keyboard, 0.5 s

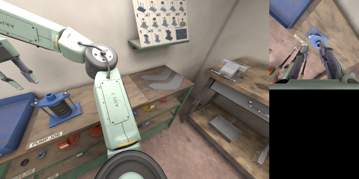R -434 216 281, 0 100 0, 32 0 95, 34. Base. Camera 486, 0 67 74, 100 0 0

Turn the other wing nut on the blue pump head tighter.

> d53 f17 w34 q56
